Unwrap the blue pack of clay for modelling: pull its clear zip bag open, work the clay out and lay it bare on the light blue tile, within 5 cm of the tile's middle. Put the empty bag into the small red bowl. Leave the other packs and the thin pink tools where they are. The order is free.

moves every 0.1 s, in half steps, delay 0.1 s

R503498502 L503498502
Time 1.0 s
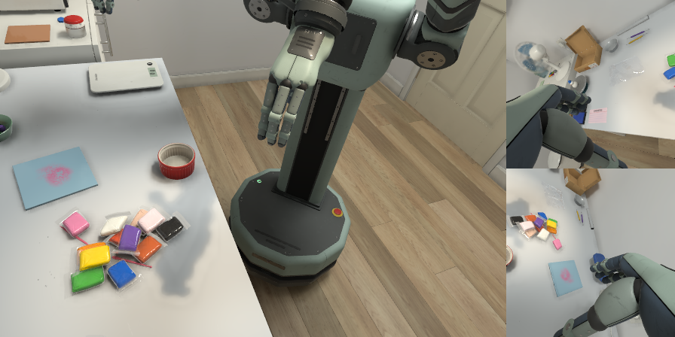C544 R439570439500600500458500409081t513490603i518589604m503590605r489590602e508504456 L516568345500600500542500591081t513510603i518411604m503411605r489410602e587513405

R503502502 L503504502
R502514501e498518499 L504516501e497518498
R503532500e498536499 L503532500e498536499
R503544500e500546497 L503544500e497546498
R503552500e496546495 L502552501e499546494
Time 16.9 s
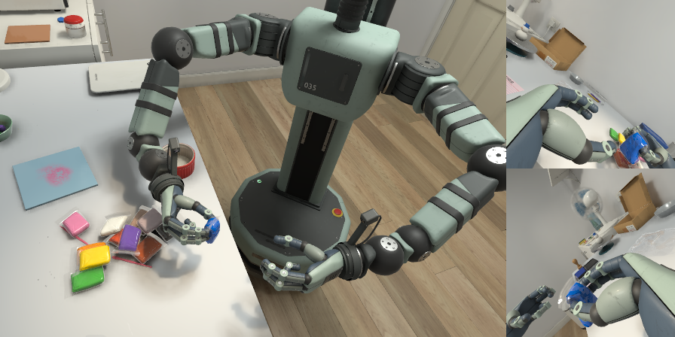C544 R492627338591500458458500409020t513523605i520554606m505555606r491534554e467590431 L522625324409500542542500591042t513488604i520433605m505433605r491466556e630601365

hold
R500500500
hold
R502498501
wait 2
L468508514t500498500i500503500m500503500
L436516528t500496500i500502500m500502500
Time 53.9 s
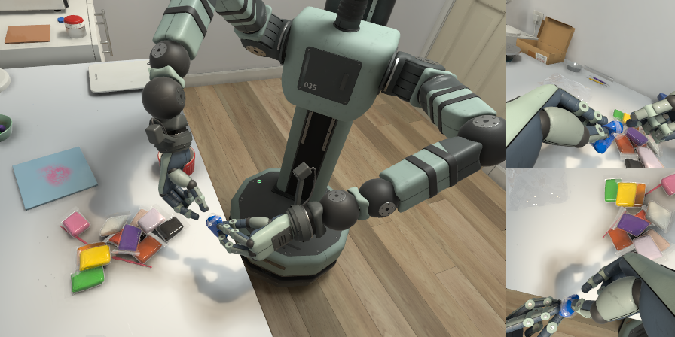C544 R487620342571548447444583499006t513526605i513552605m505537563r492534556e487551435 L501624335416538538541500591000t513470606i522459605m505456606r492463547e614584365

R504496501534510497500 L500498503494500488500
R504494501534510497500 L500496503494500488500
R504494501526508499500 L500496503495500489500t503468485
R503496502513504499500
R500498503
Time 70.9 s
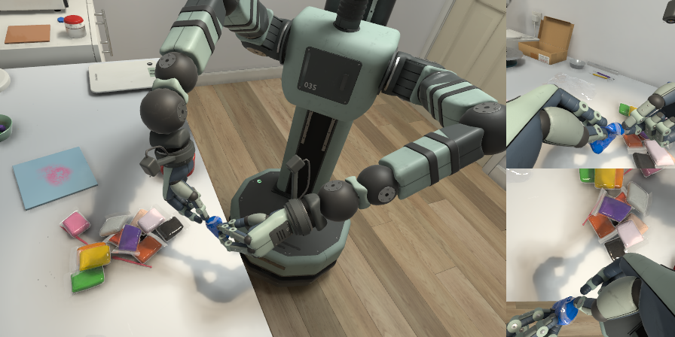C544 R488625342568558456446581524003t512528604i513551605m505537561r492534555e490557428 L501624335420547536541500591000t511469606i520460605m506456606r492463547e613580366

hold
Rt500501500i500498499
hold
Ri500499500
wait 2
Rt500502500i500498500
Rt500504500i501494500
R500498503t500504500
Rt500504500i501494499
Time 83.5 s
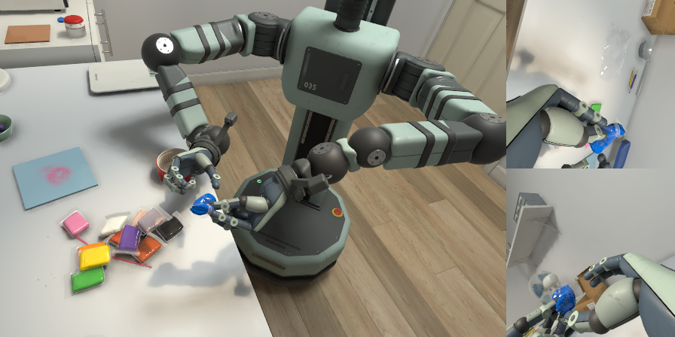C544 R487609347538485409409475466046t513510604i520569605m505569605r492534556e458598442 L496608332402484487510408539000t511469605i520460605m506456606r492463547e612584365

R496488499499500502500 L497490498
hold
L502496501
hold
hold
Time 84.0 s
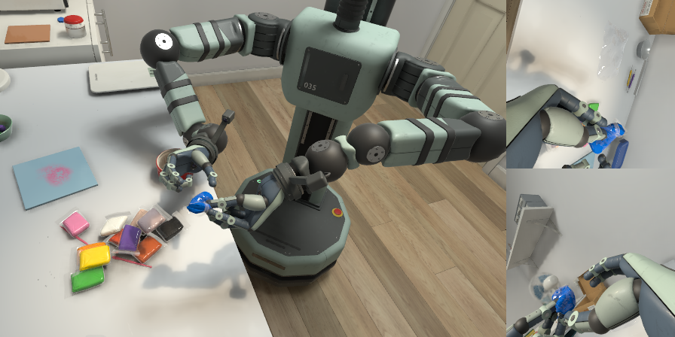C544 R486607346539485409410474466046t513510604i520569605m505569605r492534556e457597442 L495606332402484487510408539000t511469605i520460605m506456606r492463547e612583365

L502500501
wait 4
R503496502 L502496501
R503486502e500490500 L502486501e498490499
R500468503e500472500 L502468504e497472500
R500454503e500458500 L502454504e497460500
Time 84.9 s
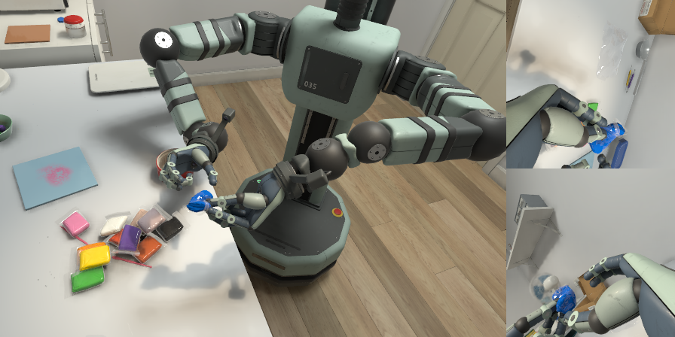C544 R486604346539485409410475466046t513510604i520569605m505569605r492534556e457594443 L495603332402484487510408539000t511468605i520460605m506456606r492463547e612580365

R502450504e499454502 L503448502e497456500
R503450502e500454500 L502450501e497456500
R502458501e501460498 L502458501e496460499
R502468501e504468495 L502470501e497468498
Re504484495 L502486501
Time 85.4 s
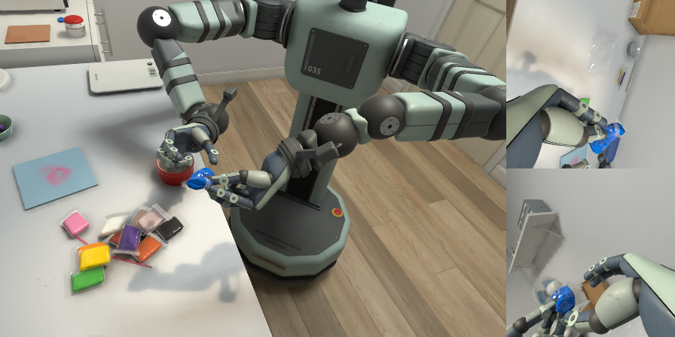C544 R486592347539485409410475466046t513510604i520569605m505569605r492534556e457582443 L495591332402484487510408539000t511468605i520460605m506456606r492463547e612569365

hold
hold
hold
hold
hold
hold
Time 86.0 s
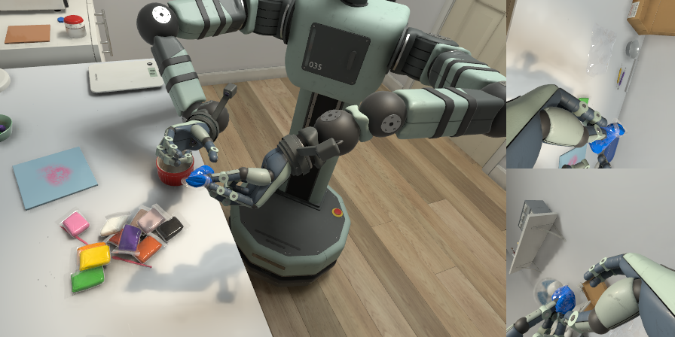C544 R486592346539485409410475466046t513510604i520569605m505569605r492534556e457582442 L495592332402484487510408539000t511468605i520460605m506456606r492463547e612569365

hold
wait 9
R506496495t500502500i500499500m500499500 L503500507502486504500
R511496488t500505500i500495500m500495500 L505500511504472508500
R514494483t500505500 L503502512506466509500
R514494483t500505500i500495500m500495500 L505500511506464509500
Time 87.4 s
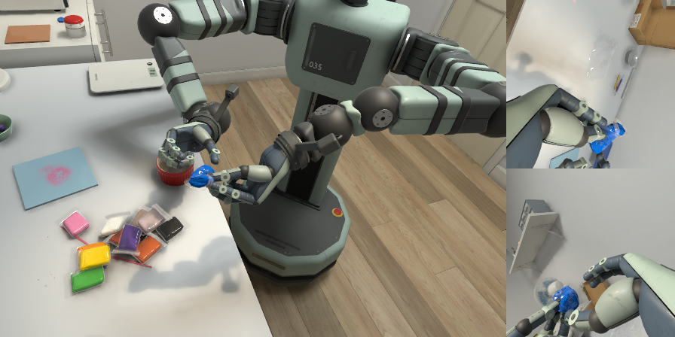C544 R487592344539485409410475466039t513514604i520565605m505565605r492534556e459582440 L496592333406480471508408538000t510468605i520461605m506456606r492463547e610569365

R514494483i500499500m500498500 L505502511507464507500
R513496485t501514498i500494499m500494498r500500498 L505500511507468507500
R512496487t500501500i500498500m500499500r500500499 L503498507504480505500
R510496490t500506499i500496500m500496499
R507496493t499495501i500501501m500501501r500500501
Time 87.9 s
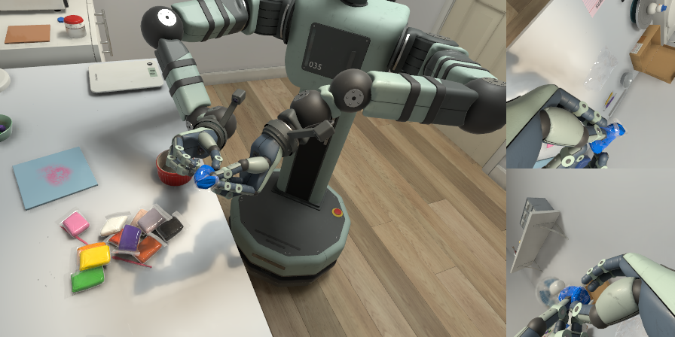C544 R490591340538485409410474466027t513521604i520560605m505561605r492534555e461581437 L497592334416477450505406535000t510468605i520461605m506456606r492463547e604569366

R506498499
Rm500502501
hold
Rt500499500
Rt500501500i500499500
Rt500505500i500495500m500496500
R503498500i500494500m500495500
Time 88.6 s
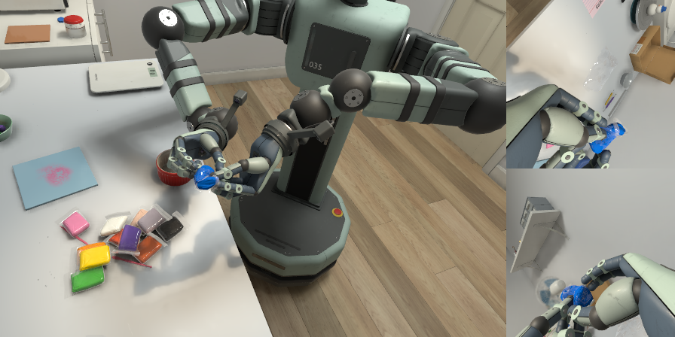C544 R490591339539485409410475466029t512519605i520560606m505561605r492534556e461581437 L497592333416477450504406535000t510468605i520461605m506456606r492463547e604569366

Rt500505500i500494500m500495500
Rt500504500i500495500m500494500
Rt500504500m500494500
Rt500501499i500497499m500498499
Rt501514496i499491497m500492497r500500498 L499498504
Rt502523491i498486495m500487494
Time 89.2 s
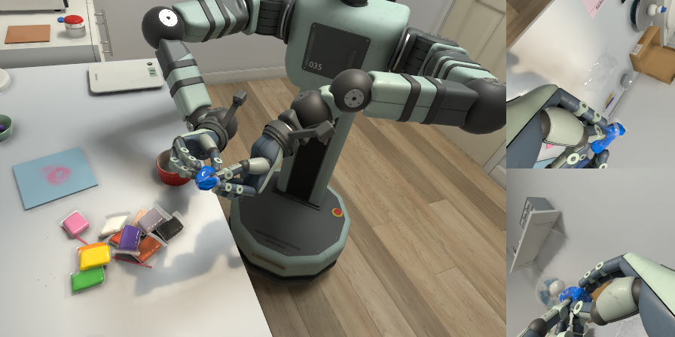C544 R490591339538485409409475466019t513524604i520554606m505558606r492534556e461581437 L497592333416477450504406535000t510468605i520461605m506456606r492463547e604569366

Rt502523492m500486495r500500497
R504498501m499488495
Rt502516494i499492497m499490496r500500498
R504498501t502513495i499493498m499491497r500500498
Rt501509497i499495499m500493498r500500498
Rt501506498i499496499m500494498r500500498
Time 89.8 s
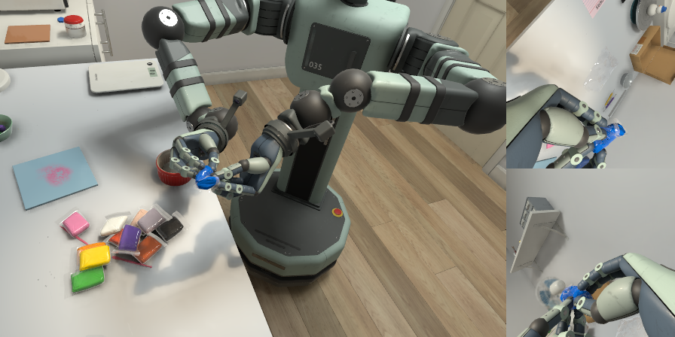C544 R490591339538485409409475466010t513529603i520549605m505556605r492534550e461581437 L497592333416477450504406535000t510468605i520461605m506456606r492463547e604569366

Rt501503500i500497500m500495499r500500498 L500498503
Rt502513496i499493498m500490497r500501498
Rt503526488i498487494m499484493
Rt505533481i496482491m499479490r500501499
Rt505532482i496483492r500501499
Ri496486494
Rr500501499
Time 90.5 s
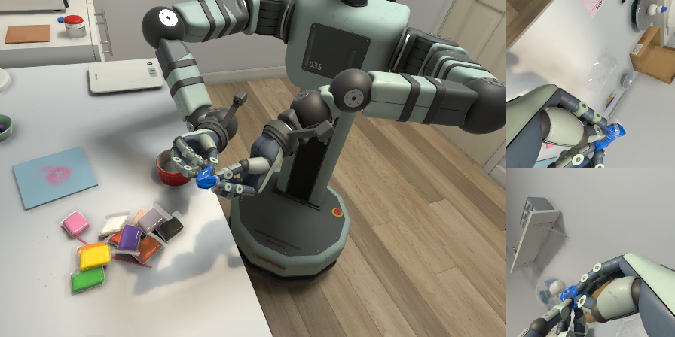C544 R490591339538485409409475466002t512533603i522542603m506553605r492535548e461581437 L497592334416477450504406535000t510468605i520461605m506456606r492463547e604569366

Rt505530483m498481491
Ri495488494
Ri495487494m499480491
R504500501t506530482i496486493
hold
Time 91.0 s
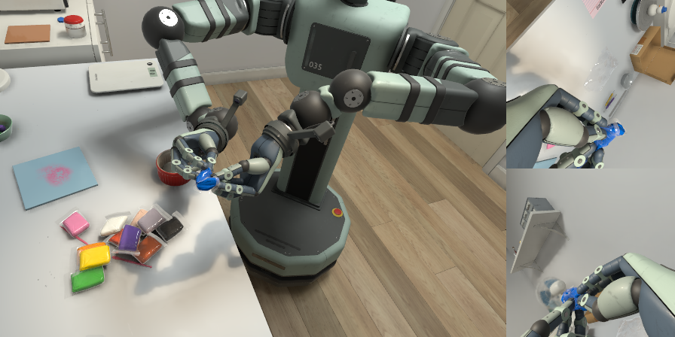C544 R490591339538485409409474466001t510534602i518543604m503552606r492536547e461581437 L497593333416478450504406535000t510468605i520461605m506456606r492463547e604569366

Ri498485492
Rm500480489
hold
hold
Ri496485493
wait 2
Rt507531481
Rm499480489
hold
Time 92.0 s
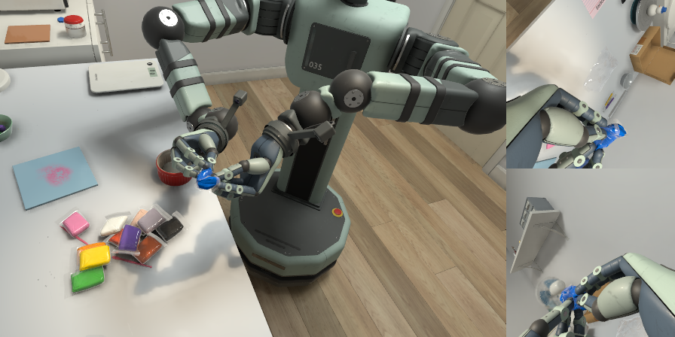C544 R490591339538485409409475466000t511534603i520541604m505551606r492536547e461581437 L497592333416477450504406535000t510468605i520461605m506456606r492463547e604569366

hold
hold
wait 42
Lt506468483i496510494m498513491r500501501
Lt503492495i500493500m499496497r500502505
Lt502514499i501477501m499481499r500501506
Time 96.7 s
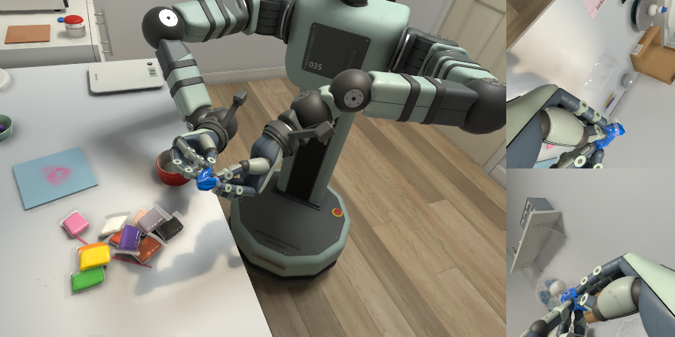C544 R490591339538485409409474466000t511534603i520541604m503551605r492536547e461581437 L497592333416478450504406535000t511467605i520458605m506454606r492465548e604569366

Rt507531482 Lt502520499i502477500m499480499r500501505
Lt501524500i500479499m500481500r500501504
Lt500514500i499491500m500492500r500501503
Rt507532481i495485492 Lt500504500m500499500
Rm501482490 Li499501500
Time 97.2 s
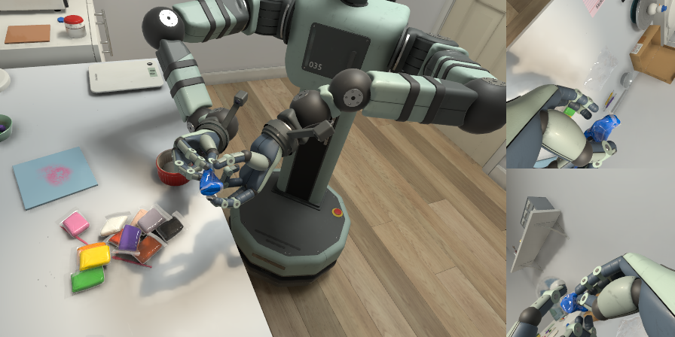C544 R491591339539485409410475466000t511535603i520542604m503549605r492536547e462581436 L497592334416477450504406535044t513489604i520433605m505433605r492466555e604569366

Lt500498500
Li500501500
Rm498481490 L508500506
Ri494484492 L516502509
Rm497481489 L532506518
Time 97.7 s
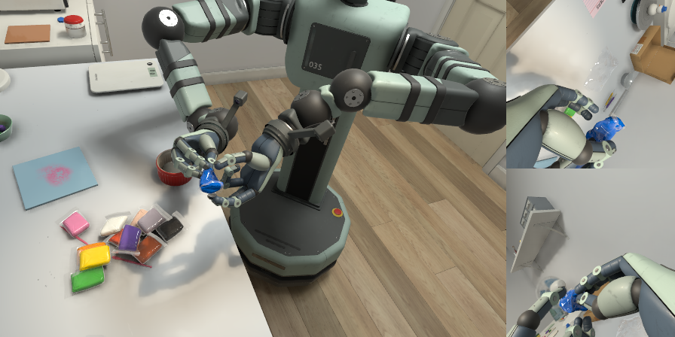C544 R490591339539485409410475466000t511535603i521541604m506549606r492536547e461581437 L498593334416477450504406535041t513487604i520434605m505434605r492466555e605569366

Rt506533480 L545510527
Rm497481489 L535508523
L517502510
hold
hold
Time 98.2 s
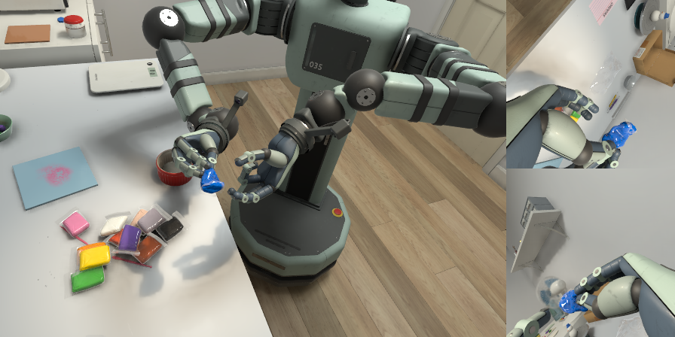C544 R491591339539485409410474466000t511535603i520541605m507549606r492536547e461581437 L505594338416477450504406535041t513487604i520435605m505434605r492466555e610569365

hold
hold
R505500506500488503500 L515500503475510497500
R506500512502476504500 L528504505449518493500
R506502512502472504500m497481489 L535506506440522491500
R506502512503472507500 L531502505440522491500
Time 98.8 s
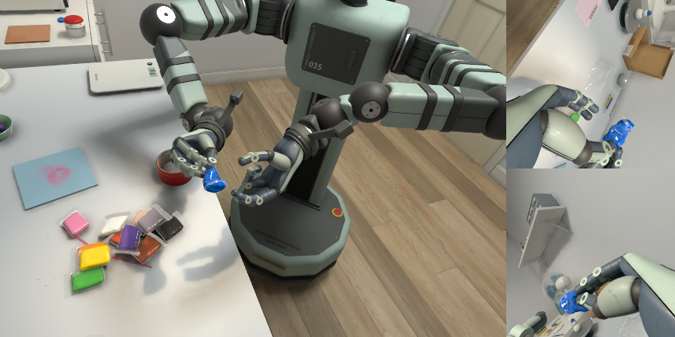C544 R492591340551487415415473454000t511535603i520541605m506549606r492536547e459579441 L508595339411469467505420560040t513487604i520435605m505434605r492466555e619570365

R505504511503472507500 L529502501438522490500
R503504512504472505500 L524500500437522492500
R505504514504472505500 L523498499437522492500
R505502514503470507500 L520498497437522492500
R507502510503470507500 L516498494437522492500
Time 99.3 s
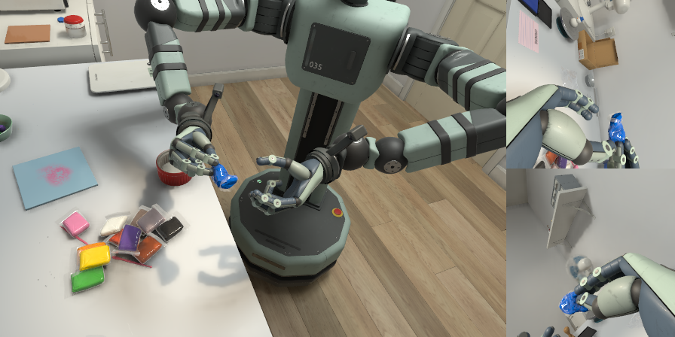C544 R493593343570492429430471435000t511535603i520541605m506548606r492536547e455575446 L514595340405469500514459590040t513487604i520435605m505434605r492466555e625572365

R506502509504472505500 L512498494437522492500
R505502511504472505500 L510498493437522492500
R506502512503472507500 L507496493438522490500
R507502510501472506500 L503496492438522490500
R507502510501474506500 L501494491443522491500
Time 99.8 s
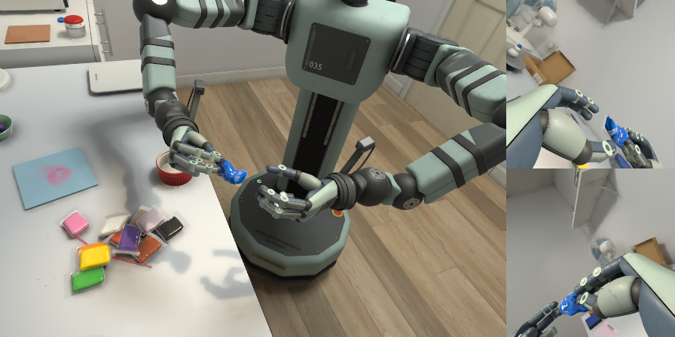C544 R495594346586498450451470418000t511535603i520541605m506548606r492536547e455574447 L517596339406488533532511594040t513487604i520435605m505434605r492466555e624574364

R504502508502484504500 L501498496465514494500
L500498500487504498500
hold
hold
hold
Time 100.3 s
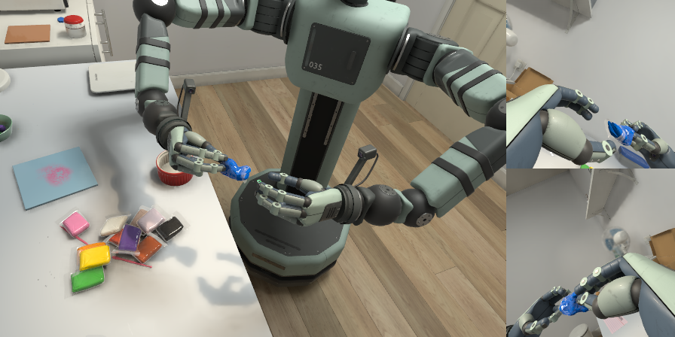C544 R496595348591500458460470413000t511535603i520541605m506548606r492536547e455574447 L516596338409500542540530587040t513487604i520435605m505434605r492466555e622574364

L502498501
hold
R500498500
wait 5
L491498506t500501500i500498500m500499500
L475496511t500505500i500495500m500495500
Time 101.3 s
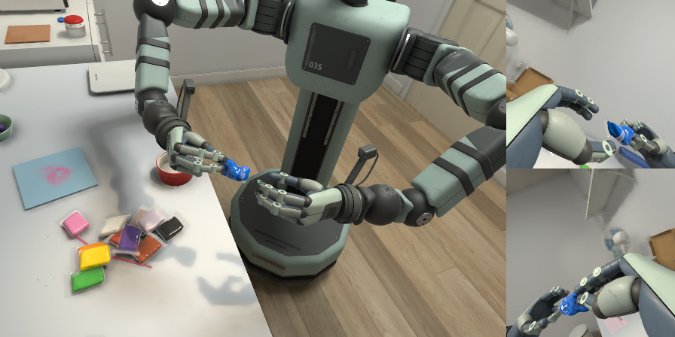C544 R496595347591500458460470413000t511535603i520541605m506548606r492536547e455574447 L516596338409500542540530587040t513487604i520435605m505434605r492466555e622573364

L455498522t500506500i500493500m500493500
L443498528
L456498523
L474498516
L485500511
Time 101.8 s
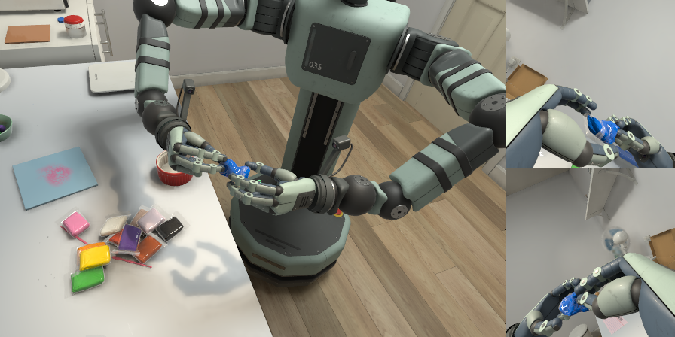C544 R495595347591500458460470413000t511535603i520541605m506548606r492536547e455574447 L505596343409500542540530587053t513493604i520428605m505427605r492466555e613574364

L487498511
L493498507
hold
hold
hold
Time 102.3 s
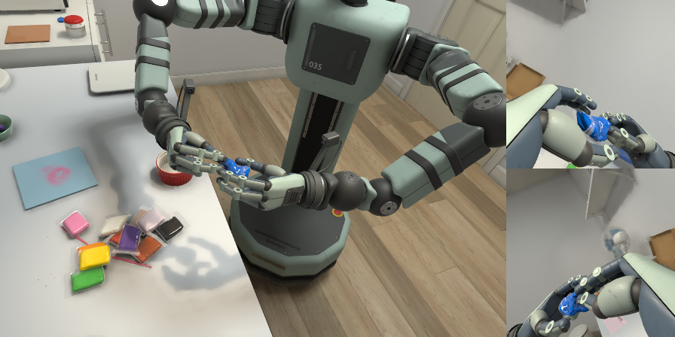C544 R496595347591500458460470413000t511535603i520541605m506548606r492536547e455574447 L502596344409500542540530587052t513493604i520428605m505428605r492466555e611574364

Lt500495500i500503500m500503500
Lt500491500i500507500m500507500
Lt500489500i500510500m500510500
Lt500488500i500511500m500511500
Lt500490500i500511500m500511500
Lt500498500i500502500m500501500
Ri494484491 Lt501485496i499508498m500506498r500500498
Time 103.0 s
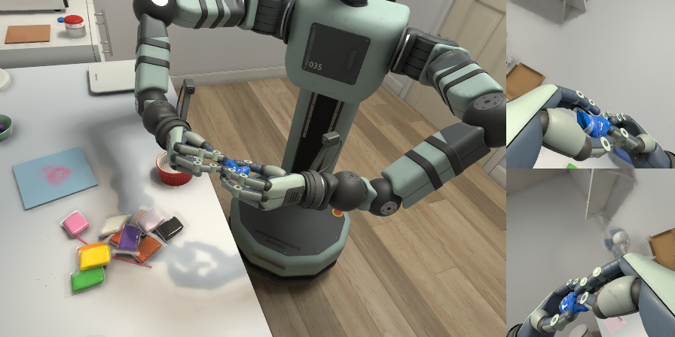C544 R495595347591500458460470413000t511536603i520541605m506548606r492536547e455574447 L502596344409500542540530587026t513480604i520442606m505442605r492466555e611574364

Lt500499500i500503500m500502500r500501500
Lm500504500r500500501
Lt500495499i500502500m500502500r500500501
L500498503t502478494i498510497m500509497r500499498
Lt504466486i498516494m499515494r500500497
Lt504469487m499514494
Lt503475490i498512496m500511496r500500498
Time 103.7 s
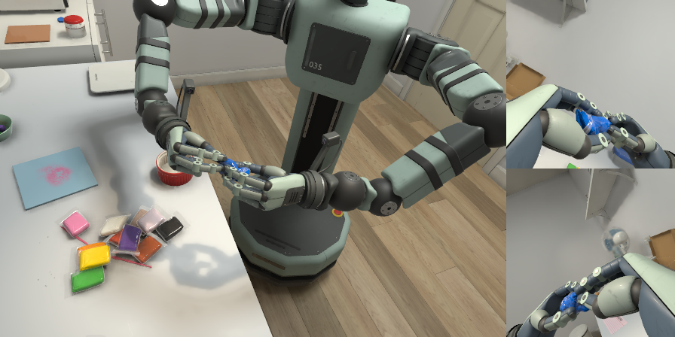C544 R496595347591500458460470413000t511536603i520541605m506548606r492536547e455574447 L502596344409500542540530587013t513473603i520448605m505446604r492466553e611574364

Lt502483494i498509497m500508497r500500498
Lt502487496i498507498m500506498r500500498
Lt501490498i499506499m500505499r500500498
Lt501491498r500500498
Lt503479492i499512496m500511496
Lt505466483i498518493m499517492r500499498
Lt505466482i497518492
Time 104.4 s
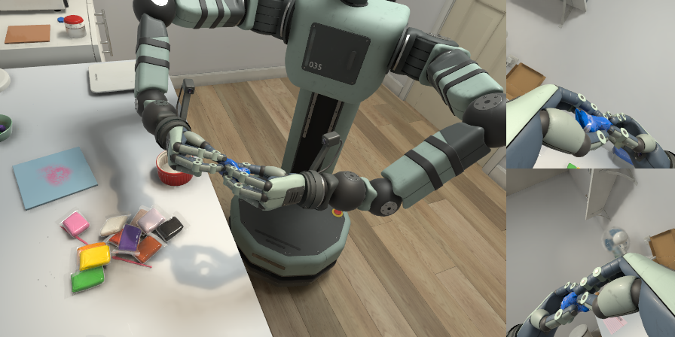C544 R495595347591500458460470413000t511536603i520541605m506548606r492536547e455574447 L502596344409500542540530587010t512471603i521449605m505448604r492466549e611574364

Lm499516492
Lt505471485i497516493m500515493r500499499
Lt505473486m501514493
Lt504474487i498516494m501513494r500499499
Lt504476488i496514495
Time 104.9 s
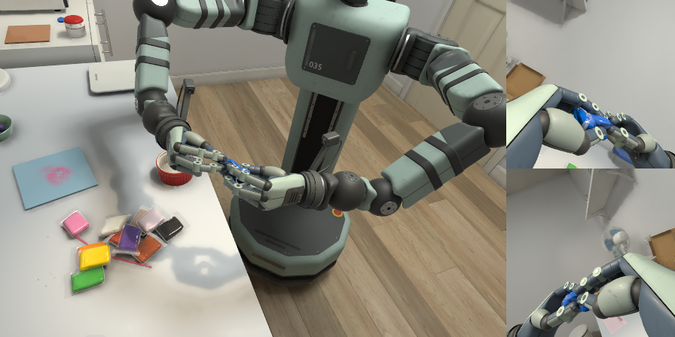C544 R495595347591500458460470413000t511536603i520541605m506548606r492536547e455574447 L502596344409500542540530587006t512468603i520451605m504449604r492464547e611574364

Lt503478490i496512495m500512495
Lt503480492i498512496m501511496
L503498502t503482493i499511496m501510496
L506498499t503483493
L508498499t503484494i499510496m501509496
L511498498t502486495i498509497m501508497
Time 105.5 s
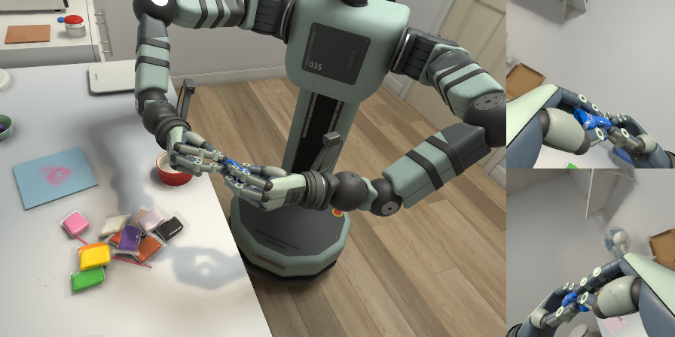C544 R496595347591500458460470413000t511536603i520541605m506548606r492536547e455574447 L503596344409500542540530587007t512470603i521450605m505449605r492464547e612574364

L512498497t502487496i498508497
R498498503500500500500 L514498495t502487496m499507497
Lt502488496i498508497m499507497
L511498495t501488496
Lt501489497i499507498m500506498
hold
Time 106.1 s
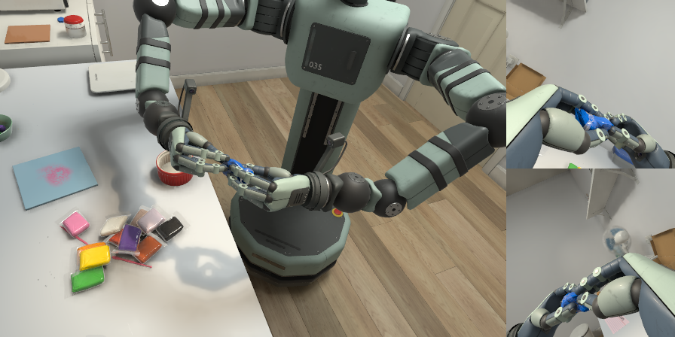C544 R497595347591500459461470413000t511536603i520541605m505548606r492536547e456574446 L504596344409500542540530587010t512472605i521450606m505448606r492464547e613574364

Rm498481489 Lt501489497
Lt501491497i499506498
Lt501492498m500505498
R492500504 L511500495t501493498i499505498
R489500505 Lt501494498m500504498r500501501
R488498506 L512500494i499504499r500501502
R486498505 L515498493r500501503
R485498507 Lt500492498i499505499m500505498
Rm498481488 L513500492t500491498r500500501
